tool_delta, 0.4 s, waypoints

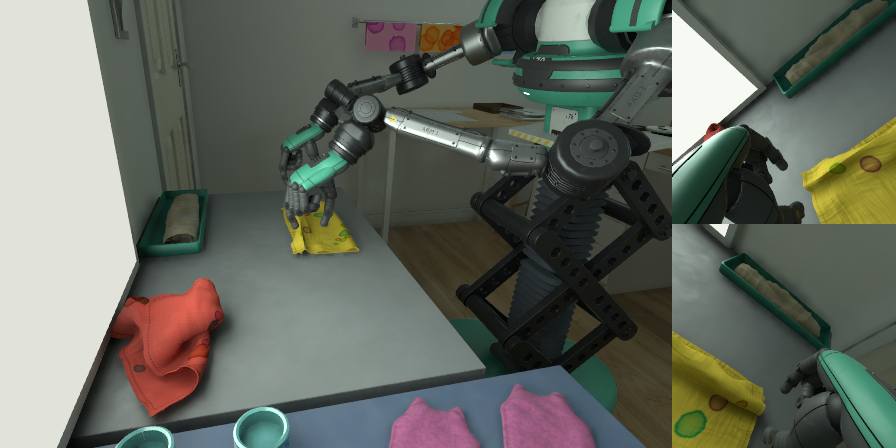R -85 292 964, -1 100 1, -98 0 -22, 25, tips 15 19 124, 15 75 125, 7 43 74, -10 41 65, -22 40 59. L -42 294 705, 0 100 0, 97 0 22, 24, tips 15 -20 124, 15 -74 126, 6 -44 73, -10 -41 66, -22 -39 59. Base. Camera 1089, 1 39 92, 100 -2 0

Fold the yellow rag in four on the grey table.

R497498491500500500501t500500500i500500500m500500500r500500499l500500500 L498501490500500500501t500500500i500500500m500500501r500500500l500500499 B500500500
